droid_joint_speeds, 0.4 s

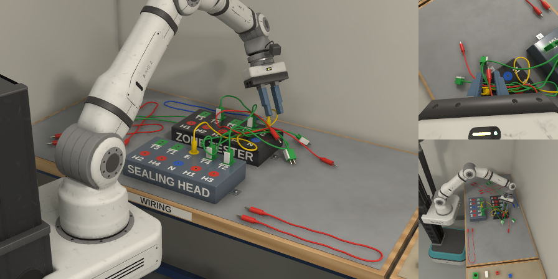R joints -10 40 82 -29 76 -52, 638 -8 123, -15 -50 -85, -96 28 1, 24. Torso joints 481. Base. Camera -632 -1001 805, 65 63 -43, 70 -71 2

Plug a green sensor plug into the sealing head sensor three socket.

[0.00, 0.02, 0.01, 0.00, -0.03, 0.01, 0.79, 0.000, 0.000, 0.000, 0.000]
